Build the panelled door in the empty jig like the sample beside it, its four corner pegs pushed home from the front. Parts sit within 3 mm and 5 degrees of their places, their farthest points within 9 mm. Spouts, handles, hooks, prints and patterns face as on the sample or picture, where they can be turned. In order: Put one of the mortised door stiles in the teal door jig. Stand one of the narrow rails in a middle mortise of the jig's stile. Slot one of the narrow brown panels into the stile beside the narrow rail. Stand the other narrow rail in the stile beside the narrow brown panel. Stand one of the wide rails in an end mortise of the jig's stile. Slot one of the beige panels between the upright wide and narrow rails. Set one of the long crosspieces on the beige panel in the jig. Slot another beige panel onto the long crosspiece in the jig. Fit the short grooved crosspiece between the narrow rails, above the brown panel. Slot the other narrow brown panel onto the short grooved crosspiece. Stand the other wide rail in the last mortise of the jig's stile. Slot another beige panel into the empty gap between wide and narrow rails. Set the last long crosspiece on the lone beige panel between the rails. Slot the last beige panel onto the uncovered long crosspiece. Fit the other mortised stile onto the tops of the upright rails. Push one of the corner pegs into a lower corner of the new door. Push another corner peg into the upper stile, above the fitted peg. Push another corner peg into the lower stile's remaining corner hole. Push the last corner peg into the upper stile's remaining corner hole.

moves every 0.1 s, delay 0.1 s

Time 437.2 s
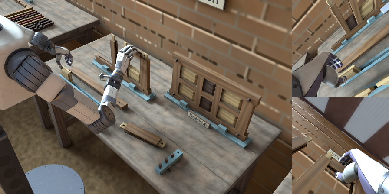C541 R477715579562498578487401508022t515527624i520564625m504563625r487561621l472561609e450721459 L380747591500600500425500434036t515478624i521428625m504428626r487427621l472426609e284674596

hold
hold
R500500500
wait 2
R500503500
R500506500
R500511500
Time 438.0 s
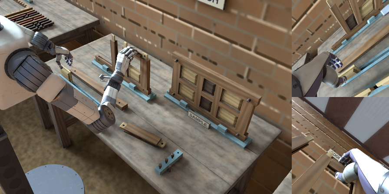C541 R477717579562498578487401508022t515526624i520564625m504563625r487560621l472561609e450721460 L380747591500600500425500434036t515478624i521428625m504428626r487427621l472426609e284674596

R500513500
R500513500
R500510500
hold
hold
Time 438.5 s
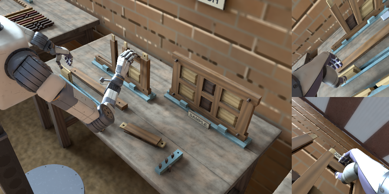C541 R477722579562498578487401508022t515526624i520564625m504563625r487561621l472561609e449722461 L380747591500600500425500434036t515478624i521428625m504428626r487427621l472426609e284674596

R500500500
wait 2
Rt499513497i500492498m501497499r500498499 L500503500
Rt501500500i500499500m500499500r500499500 L500506500
Rt500498500i500502500m500502500r500502500l500502500 L500512499e504503501
Rt500497500i500504500m500504500r500504500l500505500 L500517499e505505501
